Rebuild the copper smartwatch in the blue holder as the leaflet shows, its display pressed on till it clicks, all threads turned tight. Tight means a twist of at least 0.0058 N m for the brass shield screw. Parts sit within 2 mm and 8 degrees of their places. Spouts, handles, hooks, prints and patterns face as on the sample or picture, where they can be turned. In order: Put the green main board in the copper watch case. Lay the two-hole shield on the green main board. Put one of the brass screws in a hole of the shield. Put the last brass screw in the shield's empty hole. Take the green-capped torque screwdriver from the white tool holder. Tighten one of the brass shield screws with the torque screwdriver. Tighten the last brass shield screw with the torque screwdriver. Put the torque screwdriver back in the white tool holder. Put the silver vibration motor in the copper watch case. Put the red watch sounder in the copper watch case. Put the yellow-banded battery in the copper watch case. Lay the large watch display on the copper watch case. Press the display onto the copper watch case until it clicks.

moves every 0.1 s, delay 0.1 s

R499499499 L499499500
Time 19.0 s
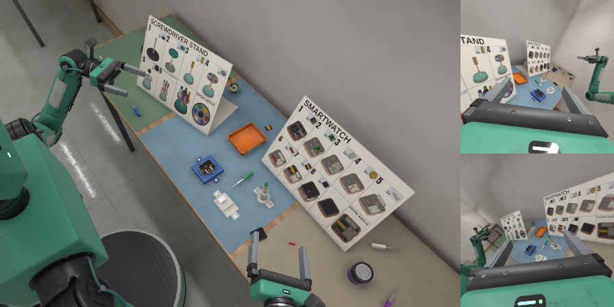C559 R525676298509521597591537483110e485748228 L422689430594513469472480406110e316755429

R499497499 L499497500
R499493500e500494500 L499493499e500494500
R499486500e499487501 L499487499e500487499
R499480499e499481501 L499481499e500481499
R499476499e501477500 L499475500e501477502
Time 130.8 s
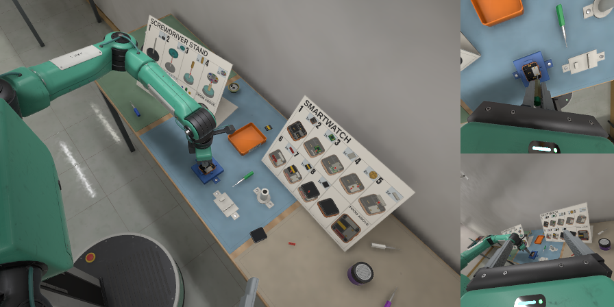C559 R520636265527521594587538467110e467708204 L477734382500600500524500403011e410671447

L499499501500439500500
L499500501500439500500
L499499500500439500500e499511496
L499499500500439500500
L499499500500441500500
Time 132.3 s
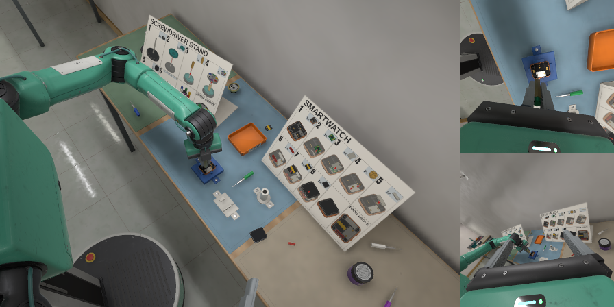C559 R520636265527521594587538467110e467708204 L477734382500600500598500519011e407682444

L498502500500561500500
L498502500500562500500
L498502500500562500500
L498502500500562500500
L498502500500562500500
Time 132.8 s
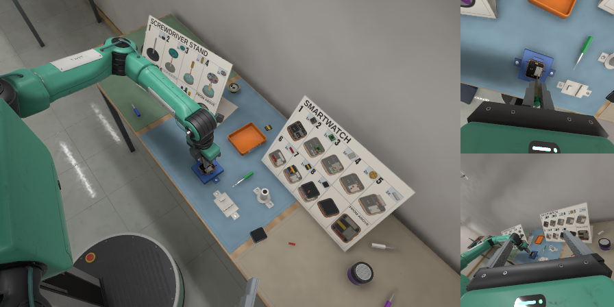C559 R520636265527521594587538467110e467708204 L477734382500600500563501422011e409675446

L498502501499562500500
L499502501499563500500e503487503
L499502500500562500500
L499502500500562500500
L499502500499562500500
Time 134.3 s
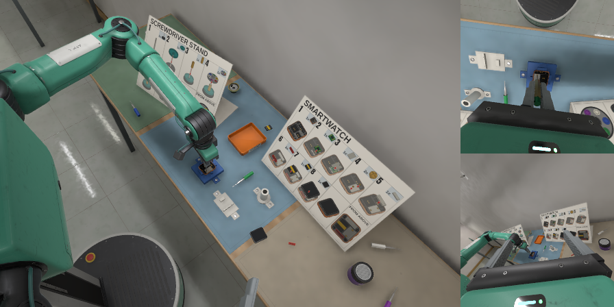C559 R520636265527521594587538467110e467708204 L477734383501600501453500588011e414658448

L498502500500562501500e505492498
L498502500500560500500
L498502500500550500500
L498502500500537501500
L498502501500520501500
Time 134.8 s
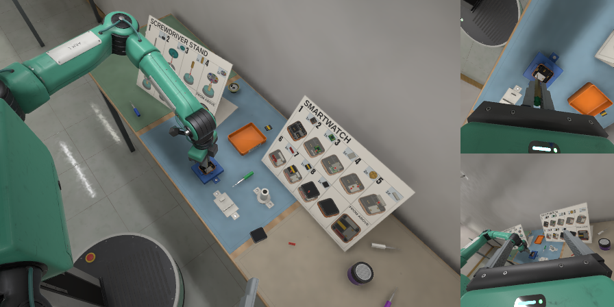C559 R520636265527521594587538467110e467708204 L477734382501600500549499587011e415654448

hold
L498502501500502500500
hold
hold
L498499501
L497497501500498500500
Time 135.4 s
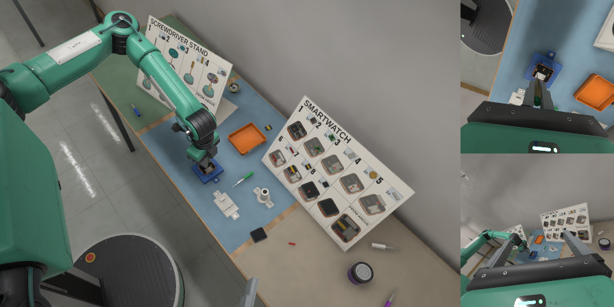C559 R520636265527521594587538467110e467708204 L477734382500600500559500581011e416654447

L498497501500488500500
L498497500500475500500
L498499500500458500500e500502500
L499499500500446500500
L499499501500441500500
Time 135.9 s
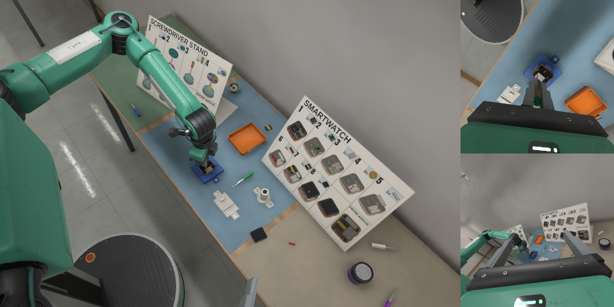C559 R520636265527521594587538467110e467708204 L477734383500600501527499596011e415654448

L498499501500440500500
L498499500500439499500
L498500500500438500500
L499499500499439500500e498506500
L499499500500439500500
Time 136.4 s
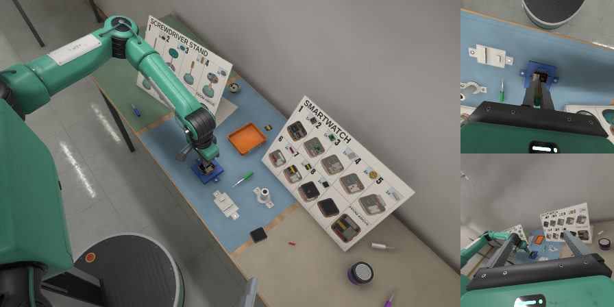C559 R520636265527521594587538467110e467708204 L477734383500600501427499568011e414659448

L499499500500440500500
L498500500500439500500
L498500501500439499500
L499499501500439499500
L499499500500438500500
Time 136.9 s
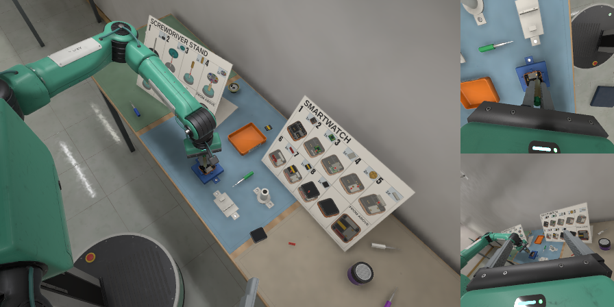C559 R520636265527521594587538467110e467708204 L477734383500600500406500465011e412663448

L499499500500439500500
L499500500500439500500e500509497
L499500500500439500500
L499499500500440500500
L498499500500439500500
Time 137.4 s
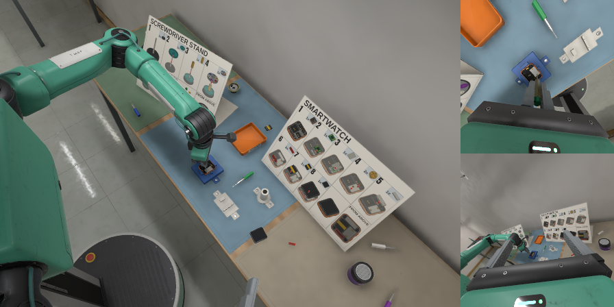C559 R520636265527521594587538467110e467708204 L477734382500600500491500400011e411668447

L499499500500438500500e499510497
L499500500500439500500
L499499501500439500500
L499499500500439500500
L499499500500439500500
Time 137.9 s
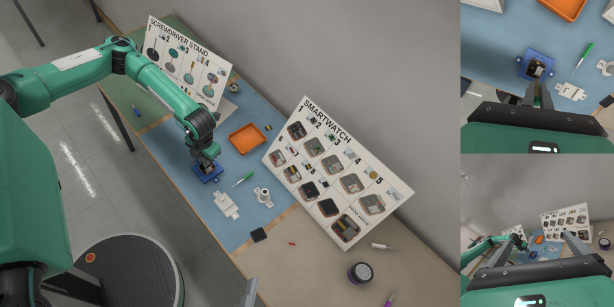C559 R520636265527521594587538467110e467708204 L477734382500600500585500448011e409675446

L499500500500441500500e499511496
L499500501500452501500
L499499501500465500500
L498500500500481500500
L498501500500493500500
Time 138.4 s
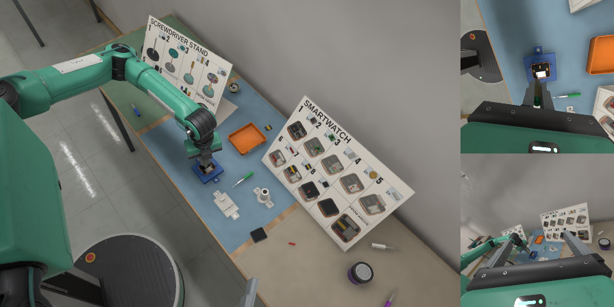C559 R520636265527521594587538467110e467708204 L477734383500600500593500537011e408680445

L499502500
L499503500500502500500
L499503500500512500500
L499503500500526500500
L499503501499542500500
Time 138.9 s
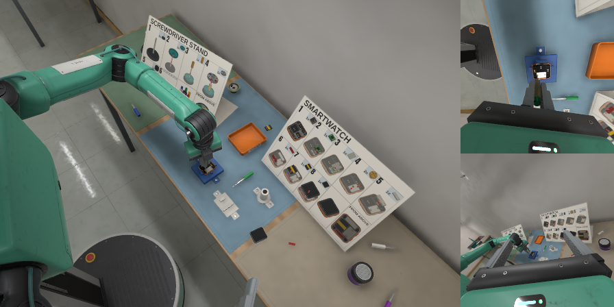C559 R520636265527521594587538467110e467708204 L477734382500600501593500537011e408680444

L499503501499554500500
L498503500500561499500e503486504
L498503500500562499500
L498502500500561500500
L498502500500561501500
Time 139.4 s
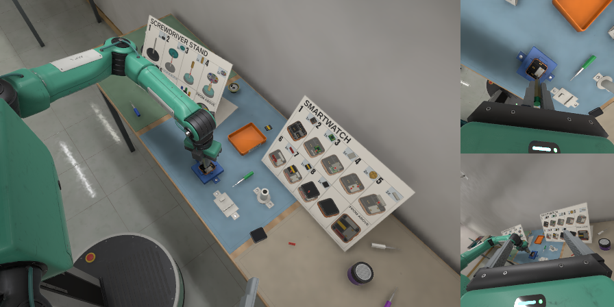C559 R520636265527521594587538467110e467708204 L477734382501600500584500446011e409674446

L498502500500562500500
L498502500499562500500
L498502500499562500500
L498502500500562500500e504489501
L498502500500562500500
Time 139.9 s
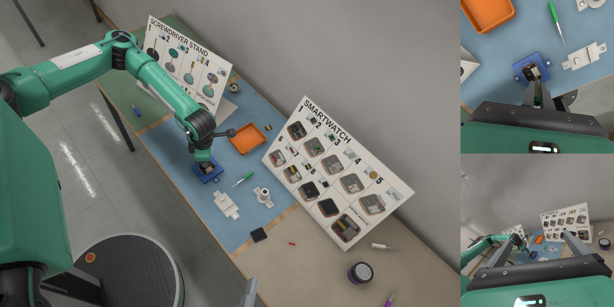C559 R520636265527521594587538467110e467708204 L477734383500600501490501401011e411669447

L498502500499562501500
L498502500499562501500
L498502500499562500500
L498502500500562500500e504489500
L498502500500562500500
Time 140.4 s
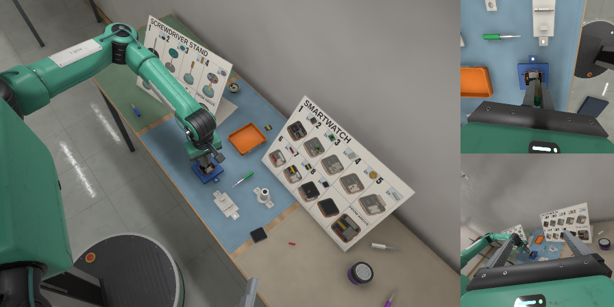C559 R520636265527521594587538467110e467708204 L477734383500600501406501466011e413663448

L498502500500562501500
L498502500500562501500
L498502500500562501500
L498502500499562501500
L497502500500562501500
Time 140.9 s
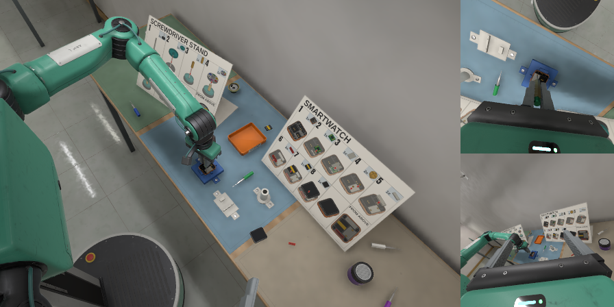C559 R520636265527521594587538467110e467708204 L477734383501600501428500569011e414658448

L497502500500562500500e504491499
L497502500500562501500
L498502500500559501500
L498502500500549501500
L497502500500537501500
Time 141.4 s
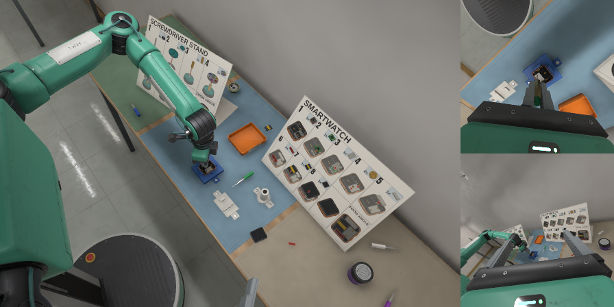C559 R520636265527521594587538467110e467708204 L477734383501600500529499596011e416654448

L497502500500521500500
hold
hold
L498499501
L497497501500498501500
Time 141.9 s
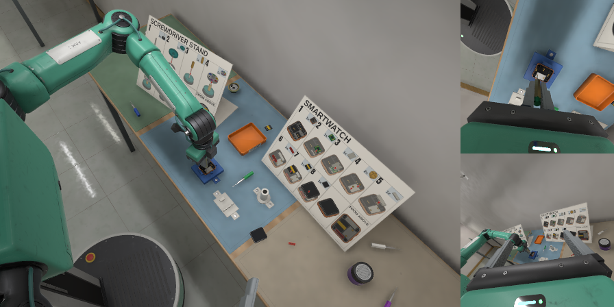C559 R520636265527521594587538467110e467708204 L477734382501600501559499580011e416653447

L497497501500488501500
L498497500500475500500
L499498500500458500500
L499499500499446500500e499505500
L498500501499441500500
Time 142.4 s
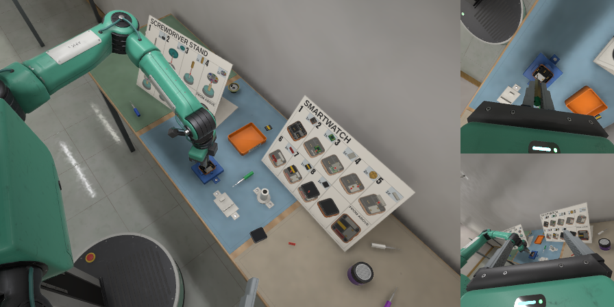C559 R520636265527521594587538467110e467708204 L477734383500600501528499596011e416654448

L498500501500440500500
L498499500500439500500
L499499500500440500500
L499500500500440500500e499508499
L499499501500440500500
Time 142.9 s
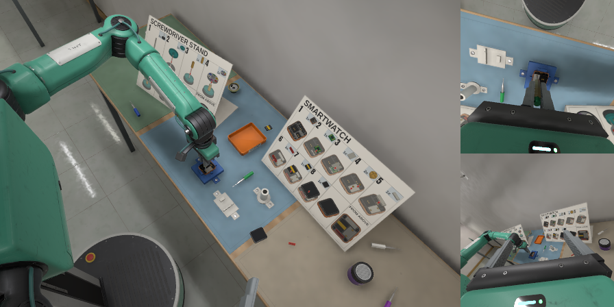C559 R520636265527521594587538467110e467708204 L477734383500600500427500568011e414658448

L498499500500439500500
L498500500500440500500
L499499500500440500500e499507499
L499499500500441500500
L499499501501451500500
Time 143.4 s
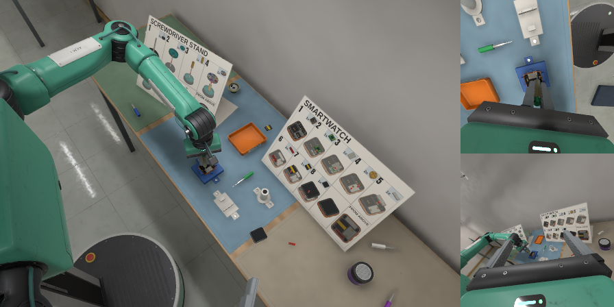C559 R520636265527521594587538467110e467708204 L476734382500600500406500466011e413662448

L498500501501465500500
L499500500500481499500
L499501500
L499502500500499500500
L498503500500502500500
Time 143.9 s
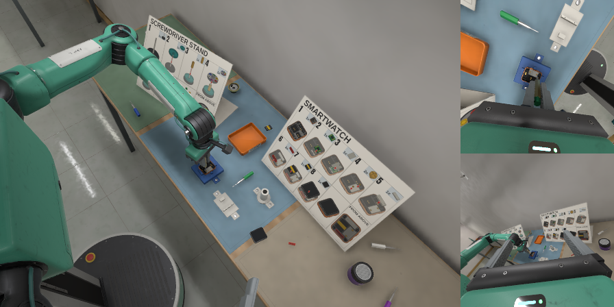C559 R520636265527521594587538467110e467708204 L477734383500600500438500422011e412665448

L498503500500512500500
L498503501500526500500
L499503501500542501500
L499503501500554501500
L498503501500560500500e504492499
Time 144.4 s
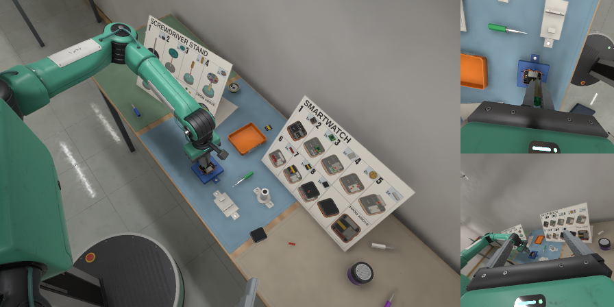C559 R520636265527521594587538467110e467708204 L477734383500600500415500448011e412663448

L498503501500562500500
L498503501500562500500
L498503501500562500500
L498503500500562500500e504492499
L498503500500562501500
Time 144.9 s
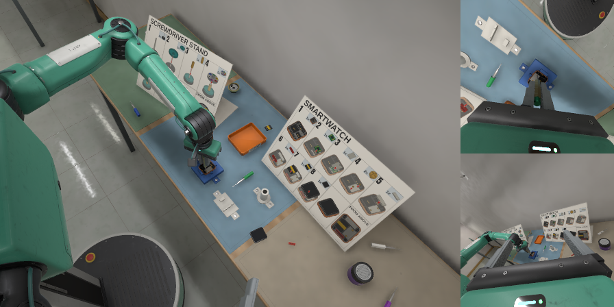C559 R520636265527521594587538467110e467708204 L477734383501600500415501552011e414659448

L498503500501561501500
L498503501500562500500
L498503501500562500500
L498503501500560500500e504493498
L498503501501549500500
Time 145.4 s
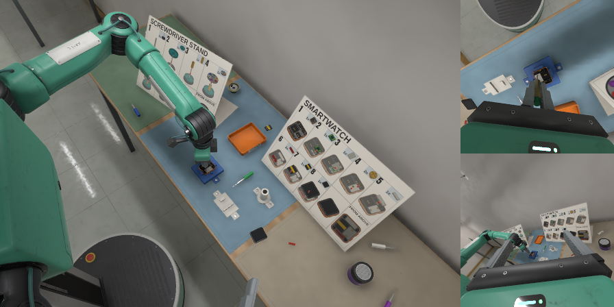C559 R520636265527521594587538467110e467708204 L477734383501600500509500600011e415655448

L498503501501536500500
L498503501501520500500
hold
L498503501500502501500
hold
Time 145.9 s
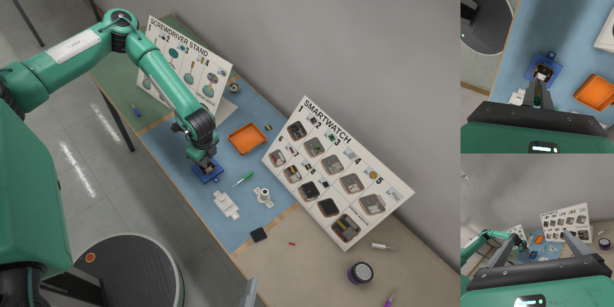C559 R520636265527521594587538467110e467708204 L477734382501600500559499581011e416652448

hold
L498494501500496500500
L499485500500490500500
L508474497500474500500
L516471492500458500500
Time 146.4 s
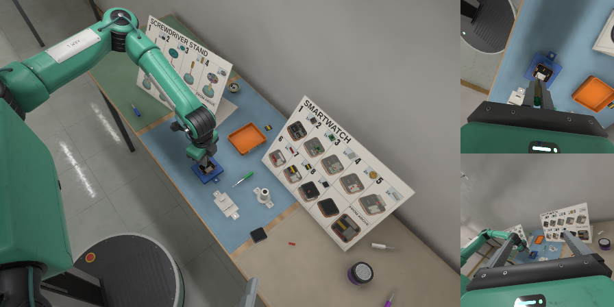C559 R520636265527521594587538467110e467708204 L477732383500600500554500584011e416651448

L524478488500449500500e520492486
L529488486500445500500
L531494486500443500500
L530496486500442500500
L528497487500442500500
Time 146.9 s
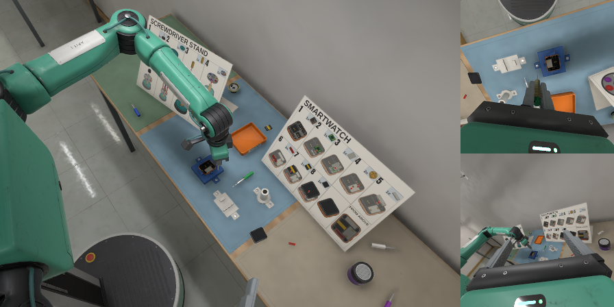C559 R520636265527521594587538467110e468708204 L490722377500600500467500594011e425649441

L527497487500443499500
L527498487500443499500
L528499487500443499500
L528499487500442500500e520503474
L529499487500443500500e521501472
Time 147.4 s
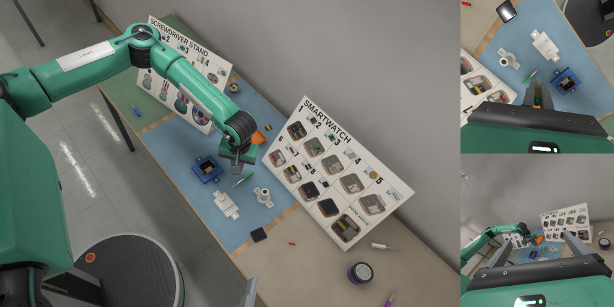C559 R520636265527521594587538467110e467708204 L506721369500600500402500518011e436652429

L531499486500442499500
L532501485501443499500
L532504485500445500500
L530510486500450500500
L518519492500466499500
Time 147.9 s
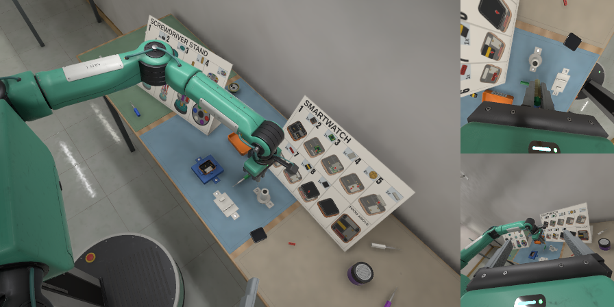C559 R520636265527521594587538467110e468708204 L523722361499600500435499424011e447653413

L506525497501483499500
L498523501
L498515501500499499500
L498507501
hold
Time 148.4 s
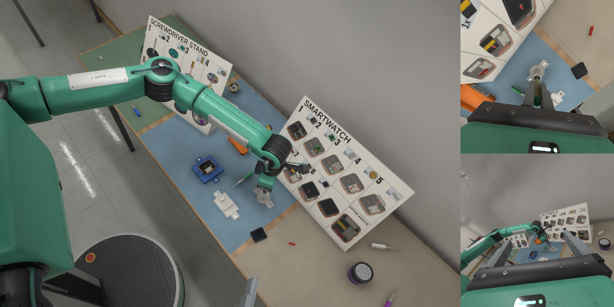C559 R520636265527521594587538467110e468708204 L528733359500600500463500407011e449659406

hold
hold
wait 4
L498499501
hold
hold
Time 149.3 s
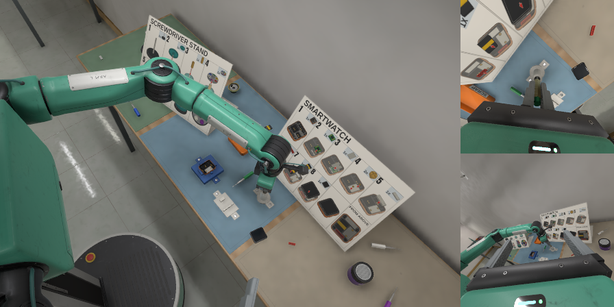C559 R520636265527521594587538467110e468708204 L528734359500600500462500407011e449660406

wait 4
L499502501
L499506501
L499508501
L499507501
L498506500
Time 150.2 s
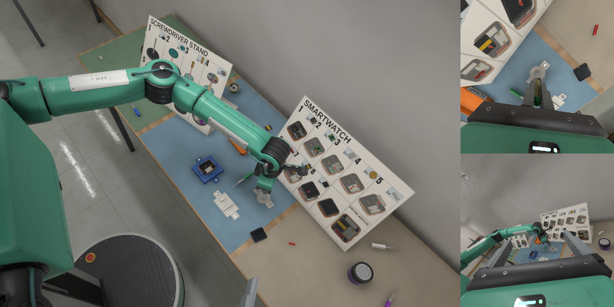C559 R520636265527521594587538467110e468708204 L528736360500600500462500407011e449661405

L498507500
hold
hold
hold
hold
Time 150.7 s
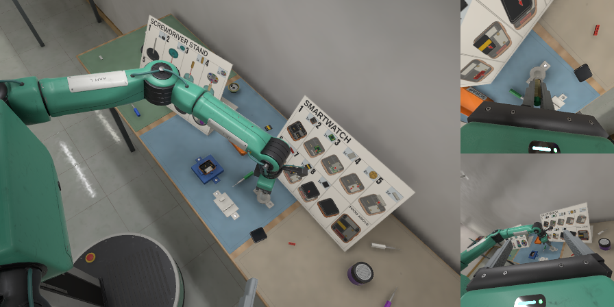C559 R520636265527521594587538467110e467708204 L528737359500600501462501407011e449662404

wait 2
L498503500
L498500501
hold
L499499501
L498499501
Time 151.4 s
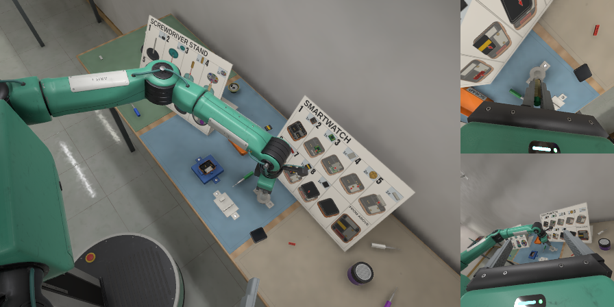C559 R520636265527521594587538467110e468708204 L528737359500600500462500407011e449662405

L497499502
L496500501
L497499500
L498499499
hold
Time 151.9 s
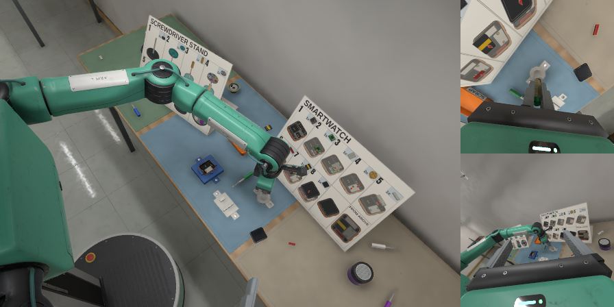C559 R520636265527521594587538467110e468708204 L528737360500600500462500407011e449661406

L499499499
L500499500
L500499501
L499499502
L498500502
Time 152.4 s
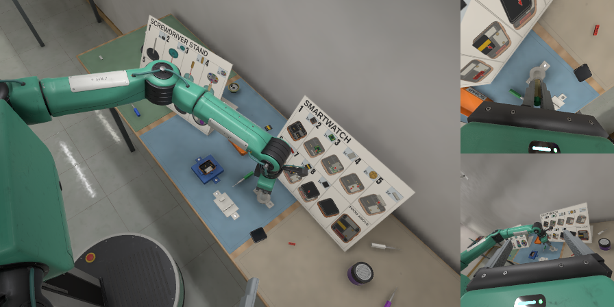C559 R520636265527521594587538467110e468708204 L528737359500600500462500407011e449662405

L498501501
L498502501
L498503501
L498503501
L498502501
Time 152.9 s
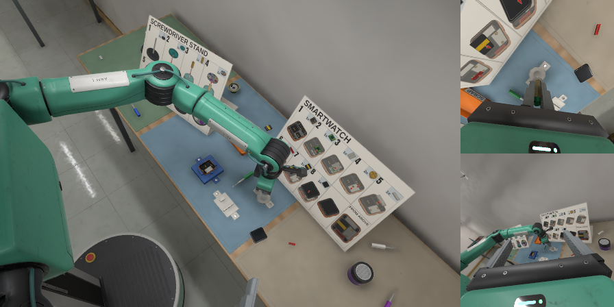C559 R520636265527521594587538467110e468708204 L528738359500600500462500407011e449662405

hold
hold
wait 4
L499499501500500500529
hold
hold
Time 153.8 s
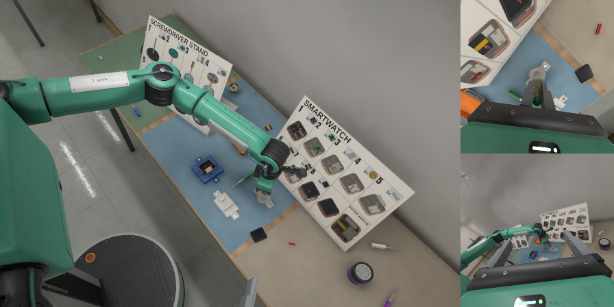C559 R520636265527521594587538467110e468708204 L528739360500600500462500407026e449663405

hold
hold
hold
hold
L498490500
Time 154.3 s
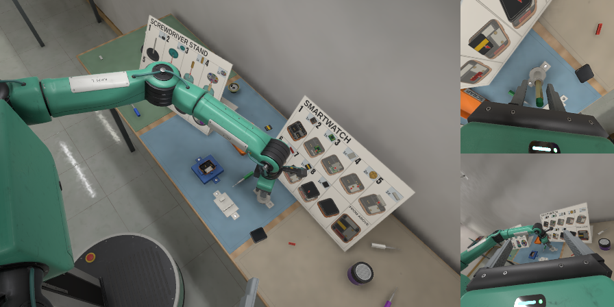C559 R520636265527521594587538467110e468708204 L528739360500600500462500407040e449663405

L498479500
L499465501
L496460504500499500500
L481471518499496499500
L464488534499493498500
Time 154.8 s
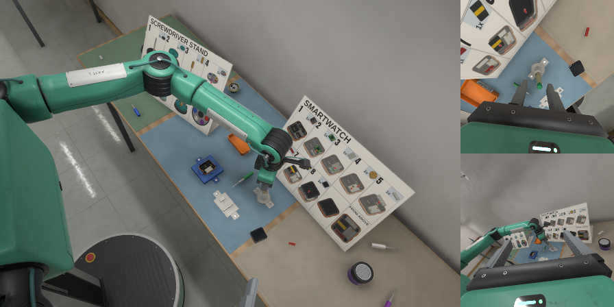C559 R520636265527521594587538467110e468708204 L527725360500600500463500407040e449656408

L455499545499491497500
L454501547499489496506
L455502545499487496500
L455502544499485496500
L454502544499484496500
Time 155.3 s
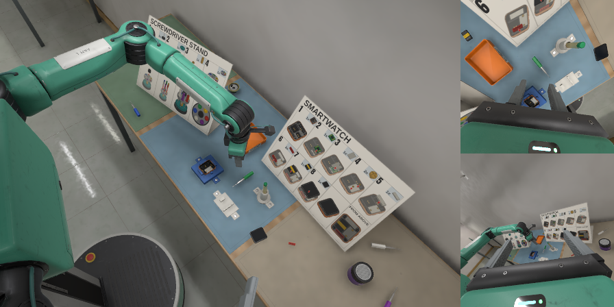C559 R520636265527521594587538467110e467708204 L505724383508600499482500402046e429654436

L455502545499484495500
L455503545500483494500
L454503545500482494500e442497531
L454503545501481494500
L454502545501481494500
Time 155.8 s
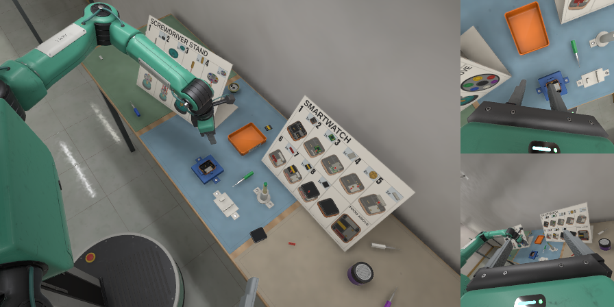C559 R520636265526521594587538467110e467708204 L481726407518598502514500401046e400653457

L454503544502480494500
L455502544503479494500
L455502545503479494500
L454502544504479493500e442494505
L454502544504478494500e444492502
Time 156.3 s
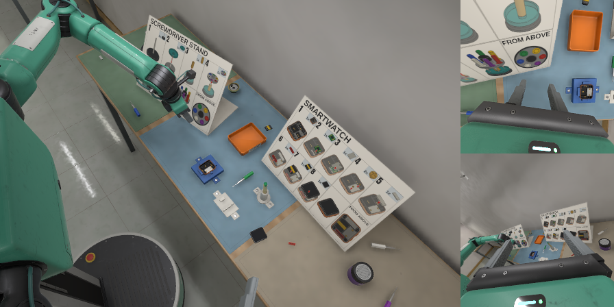C559 R520636265527521594587538467110e467708204 L457727430527595515549500413046e367653465

L454502544505478494500e448493498
L455503543506478495500
L455503543506478495500
L454503543506478496500
L453502543507478496500
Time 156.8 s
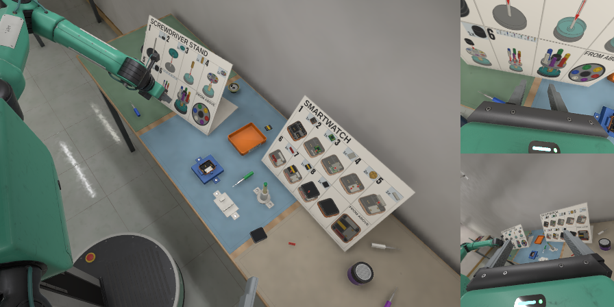C559 R520636265527521594587538467110e467708204 L433729454527590535580500440046e338649464

L454502542507478496500
L454502543507478497500
L453503543508479498500
L454503542508479499500
L454503542507479499500
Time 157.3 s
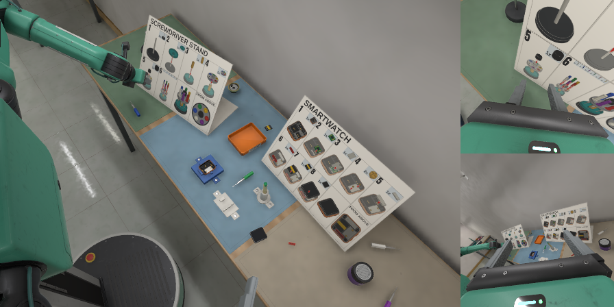C559 R520636266527521594587538467110e467708204 L409731477514583555597500476046e320644459

L455503542507480499500
L454503542508481500500
L454503541507481501500
Re500499500 L454504542507481501500e493500496
L455504541506482501500
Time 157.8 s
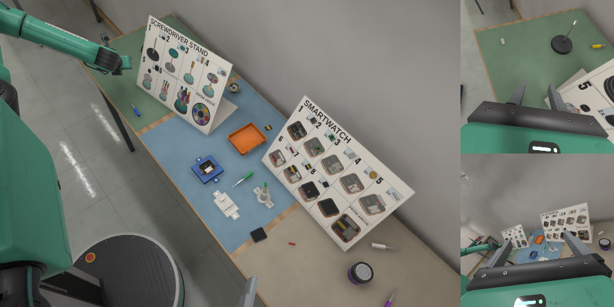C559 R520636266527521594587538467110e467708204 L385733499492575566599500512046e313641455

L455504541506483501500
L454505541506484502500
L456505540505486502500
L457507539504487502500
L459509537504489502500
